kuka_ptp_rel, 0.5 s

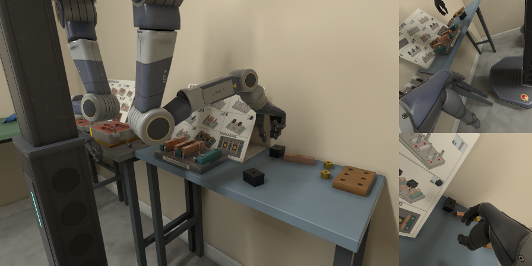R joints 99 -9 -87 102 -12 -60 -1, 474 -257 937, 5 -8 -100, 97 -23 6, 29, tips 15 25 124, 23 69 125, 6 68 126, -10 40 66, -22 39 60. L joints 78 -13 30 93 24 -115 -151, 53 323 836, 0 0 -100, -70 71 0, 96, tips 15 12 123, 21 -106 124, 4 -106 125, -13 -107 122, -28 -104 102. Torso joints 735. Base. Camera -251 -640 1203, 68 67 -30, 69 -72 -4

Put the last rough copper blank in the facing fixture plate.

R: PTP_REL {A1 -22.04, A2 20.68, A3 10.02, A4 -2.06, A5 11.18, A6 -1.16, A7 14.18}
R: GRIP(28.7)
L: PTP_REL {A1 -0.03, A2 0.25, A3 0.09, A4 -0.18, A5 -0.14, A6 -0.13, A7 -0.01}
